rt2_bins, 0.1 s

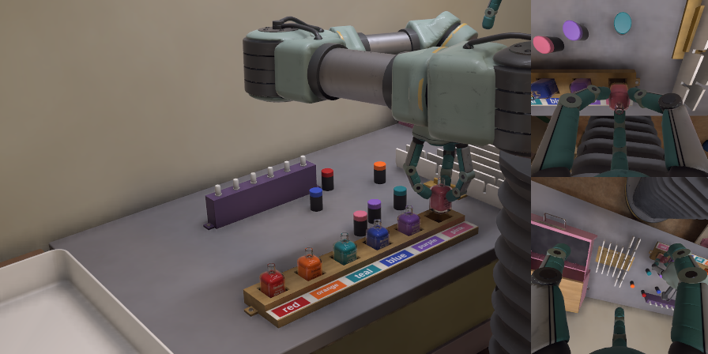R 433 -130 300, 0 0 -100, 0 100 0, 142, tips 0 -82 147, 71 41 147, -71 41 147. L 407 65 70, 0 0 -100, 66 -75 0, 28, tips 0 22 146, 20 -11 146, -18 -10 146. Base. Camera -531 749 616, 85 -34 -41, -40 -91 -6

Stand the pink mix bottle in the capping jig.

0 128 128 128 128 128 128 0 128 128 128 128 128 128 128 128 128 128 128 128 128 128 128 233 128 128 128 128 128 128 128 128 128 128 128 128
